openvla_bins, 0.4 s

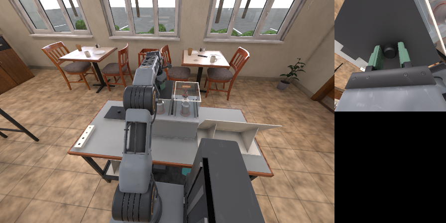R -47 -167 794, 12 60 79, 81 41 -43, 37. Base. Head -83 43. Camera 1529, 0 -73 -68

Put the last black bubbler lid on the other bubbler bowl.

128 115 116 128 128 128 100 128 128 128 128 128
